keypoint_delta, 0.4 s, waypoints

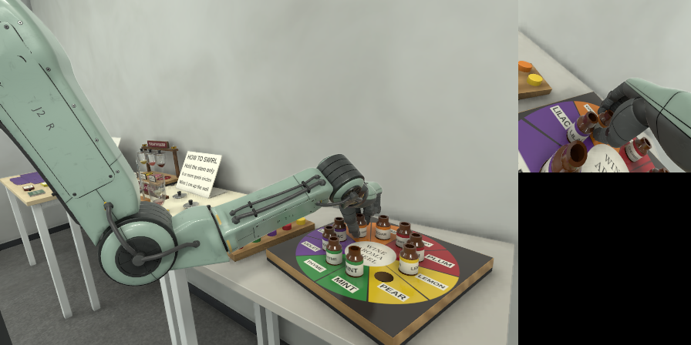R 225 322 665, 20 94 28, 54 -34 77, 28, tips 20 30 149, 31 77 150, 8 78 151, -13 52 67. Base. Camera 384, -2 24 97, 100 8 0

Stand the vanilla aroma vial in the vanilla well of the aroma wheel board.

R500501500497501496502498504t500497500i500503500m500503500r500500500
